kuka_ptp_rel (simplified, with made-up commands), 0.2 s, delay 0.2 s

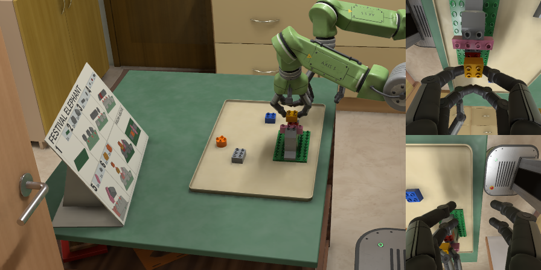R joints -13 -41 60 85 147 129 -31, 353 -78 857, -2 22 -97, -100 -2 2, 60, tips 18 -38 146, 18 38 147, -18 38 147, -18 -38 147. L joints -13 -16 43 83 68 -132 -111, 435 33 874, 0 -34 -94, 100 2 0, 25, tips 19 20 145, 18 -20 146, -18 -5 141, -18 5 141. Torso joints 747. Base. Camera 264 1584 1762, 23 -82 -53, -97 -23 -7

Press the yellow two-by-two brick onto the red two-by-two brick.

R: PTP_REL {A1 -0.01, A2 0.08, A3 0.00, A4 -0.08, A5 -0.01, A6 0.02, A7 0.00}
L: PTP_REL {A1 0.01, A2 0.09, A3 -0.07, A4 -0.08, A5 -0.04, A6 0.07, A7 -0.07}
L: GRIP(9.7)
